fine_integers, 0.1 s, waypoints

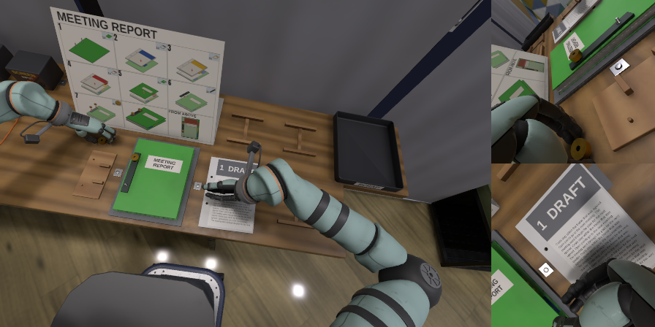R 396 -90 110, 1 94 -34, 0 -34 -94, 15, tips 13 26 104, 18 53 105, 3 53 105. L 525 258 13, 0 0 -100, -25 97 0, 29, tips 12 -19 104, 18 -60 105, 3 -60 105. Base. Camera 212 -136 679, 43 -5 -90, 12 -99 12
39589,-9003,10988,-19165,98,-66,1500,1294,2572,10410,1775,5330,10529,327,5333,10544,52504,25793,1335,-3943,31165,55,2881,1243,-1873,10404,1798,-6010,10515,346,-6019,10533,0,0,0

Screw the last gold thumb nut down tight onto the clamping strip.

39601,-9062,10980,-19161,98,-66,1585,1310,2412,10408,1855,5323,10521,324,5328,10547,52499,25698,1446,-3778,31195,-31,2873,1258,-1845,10406,1793,-5970,10528,349,-6041,10539,15,-62,2
